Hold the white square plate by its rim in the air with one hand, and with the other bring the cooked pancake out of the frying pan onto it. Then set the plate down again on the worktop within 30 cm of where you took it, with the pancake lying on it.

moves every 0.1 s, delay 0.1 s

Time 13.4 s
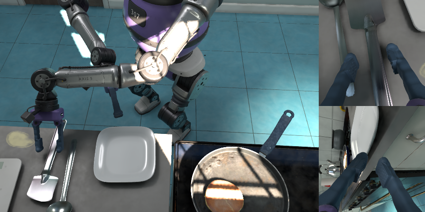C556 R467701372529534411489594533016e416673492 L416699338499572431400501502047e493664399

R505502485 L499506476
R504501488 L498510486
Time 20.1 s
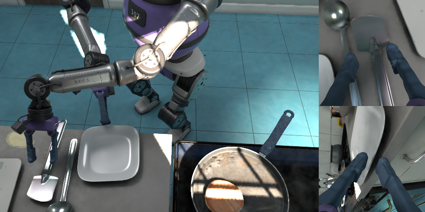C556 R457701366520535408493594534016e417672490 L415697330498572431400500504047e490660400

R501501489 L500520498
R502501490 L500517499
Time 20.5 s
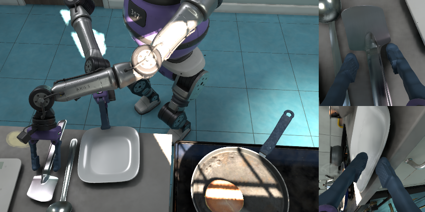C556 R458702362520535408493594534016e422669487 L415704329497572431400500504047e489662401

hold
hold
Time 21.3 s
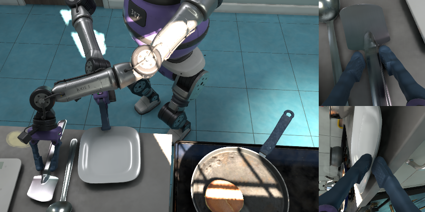C556 R458701361519535408493594534003e422670487 L415704329497571430400500504022e489663401

hold
hold
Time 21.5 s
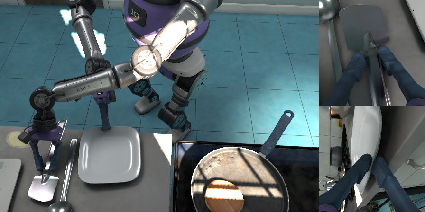C556 R458701361519535408493594535003e422670487 L415704329497572430400500504022e489663401

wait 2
R500491499496500500500 L501488499
R501482499493500499500 L501474499
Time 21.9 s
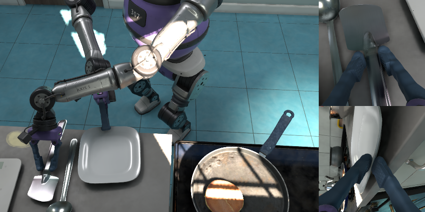C556 R458701361519535408493594534003e421670487 L415704329497572430400500504022e490662401

R502477502491499498500 L502461500501500500500
R503474504490497498500 L505455501501501500500
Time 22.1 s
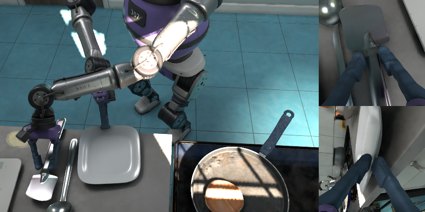C556 R458697361520530407494595529003e420672489 L416697328497572430400500504022e491659399

R504474506491496498500e494510508 L515457499501502500500e519487481
R506476507493495498500e494509508 L527462497502502499500e529490477
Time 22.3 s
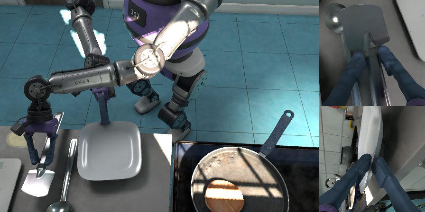C556 R458692362522525406495597524003e419673489 L417689329497572431400500505022e492658398

R507477507493495498500e493506507 L539471496504503498500
R505480506493495499500e494504505 L545477496505504498500
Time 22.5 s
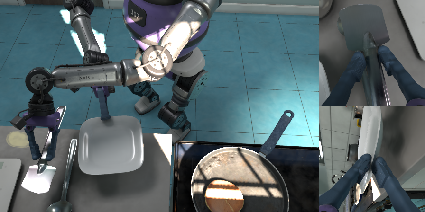C556 R460686364527519406495598518003e417675492 L424679328495573432400500507022e504656390

R503488504 L549481496504505499500
L550482496504504499500
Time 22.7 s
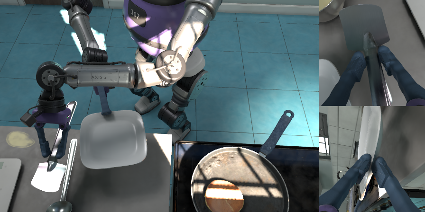C556 R461682365530515406495599514003e416675492 L435674327493576435401501511022e514656385

R501499500 L550483496505504498500
R500499500499500499500 L550484496505504498500
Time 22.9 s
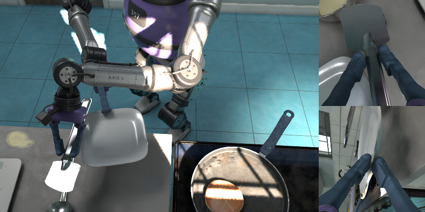C556 R461682366530515406495599514003e416675492 L446670327492578437401501515022e524656383

L551485497505505498500
L552486499505505498500e547494495
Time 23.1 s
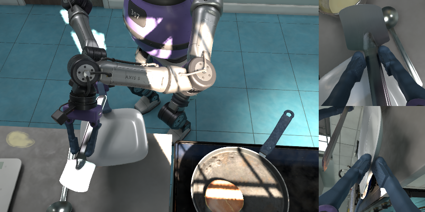C556 R461682365530515406496599514003e416675492 L457667326490580440402502518022e534656381

R501499500498500500500 L553489500505504498500e547494498
L553492501505504498500e547494501
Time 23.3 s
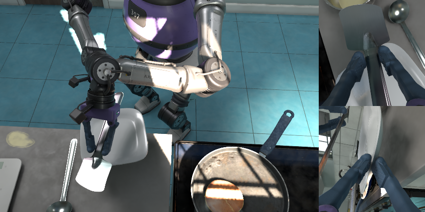C556 R461682365530515406495599514003e416675492 L469664326489582443402502522022e545654381

L553495503505504499500
L553497505505504499500
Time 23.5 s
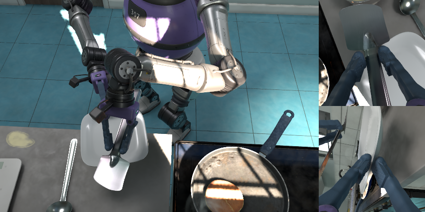C556 R461682365530514406495599513003e416675492 L477662327489583446403503524022e550654381

L553499506505504498500
L553502507505504498500
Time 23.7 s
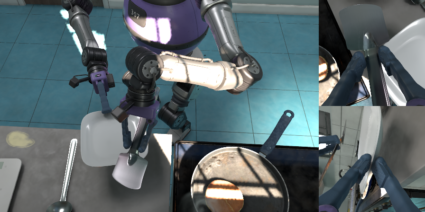C556 R461682365530514406495599514003e416676492 L492662328487585450404502528022e567652385

L553505508504504499500
L552507510504504499500
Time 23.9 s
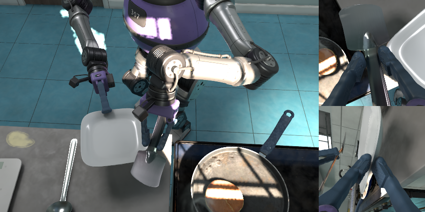C556 R461682365530514406495599514003e416675492 L504663330486587453405502532022e579648390

L551508511504504499500
L551509512504504499500
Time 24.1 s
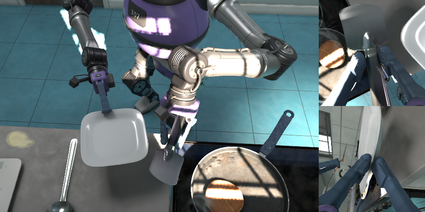C556 R461682365530514406495599514003e416675492 L515664333486588455406502535022e591640397

L551510513504504499500e542459541
L551510512504504499500e533464541
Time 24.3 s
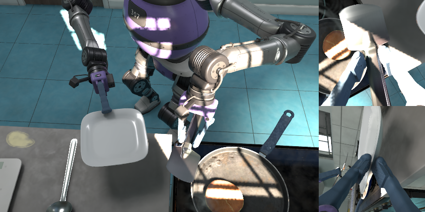C556 R461682365530514406495599513003e416675492 L527667336485590458407502538022e601631407

L551510511504504499500e526470539
L551510512505504498500
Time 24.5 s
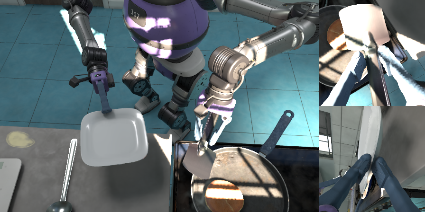C556 R461682365530514406495599514003e416675492 L538669338484591461409502541022e607623416

L551510513504503499500
L550511512504503499500
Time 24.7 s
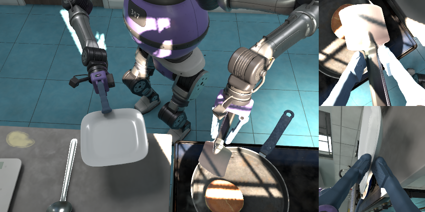C556 R461682365530514406495599514003e416675492 L549671341484592465410501543022e611619424

L545513511503503498500
L537517509503503498500
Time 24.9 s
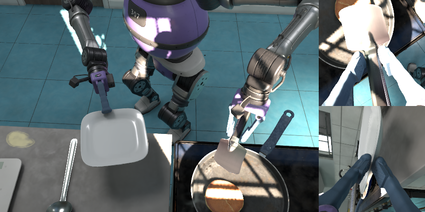C556 R461682365530514406495599514003e416675493 L560674344483593467411500546022e613618430

L522520505
L508520501
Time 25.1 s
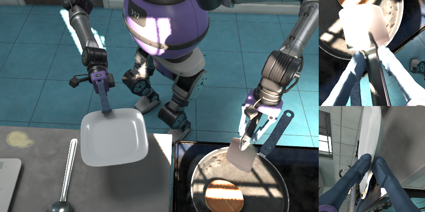C556 R461682365530514406495599514003e416675493 L567678346484594470412500547022e614618433

L501512501
L499503501
